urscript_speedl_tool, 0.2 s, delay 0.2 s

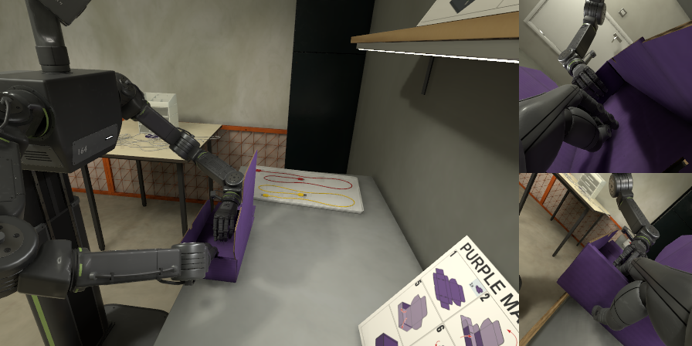R -138 546 606, 0 97 26, 3 -26 97, 21, tips 13 27 103, 18 61 106, 3 60 105, -11 59 102, -23 57 92. L -109 560 762, -8 88 -47, 17 47 86, 0, tips 12 -41 99, 21 -41 105, 3 -42 104, -10 -42 102, -23 -44 92. Base. Camera 1392, 1 40 92, 100 -3 0

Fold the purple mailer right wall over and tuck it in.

speedl(in_tool([0.001, 0.002, -0.018, 0.00, 0.00, 0.00]), a=5) # right
rq_move(238) # right
set_thumb([0.000, 0.011, -0.005]) # right
set_index([-0.004, -0.010, -0.001]) # right
set_middle([-0.001, -0.005, -0.005]) # right
set_ring([-0.001, -0.012, -0.004]) # right
set_little([0.000, 0.000, 0.000]) # right
speedl(in_tool([0.000, 0.000, 0.000, 0.00, 0.00, 0.00]), a=5) # left
rq_move(255) # left
set_thumb([0.000, 0.000, 0.000]) # left
set_index([0.000, 0.000, 0.000]) # left
set_middle([0.000, 0.000, 0.000]) # left
set_ring([0.000, 0.000, 0.000]) # left
set_little([0.000, 0.000, 0.000]) # left
set_base([0.000, 0.000, 0.00])
